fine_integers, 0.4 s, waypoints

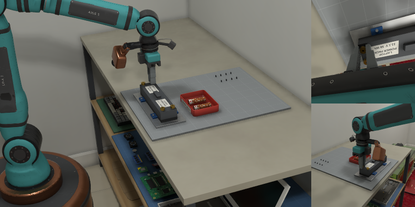R 594 -1 73, 0 0 -100, 23 -97 0, 14. Camera 541 -1786 898, 3 89 -46, 100 -7 -7
59383,-51,7264,31172,3588,-24,1379

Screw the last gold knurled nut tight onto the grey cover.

59333,-61,7250,29357,11094,-26,2879
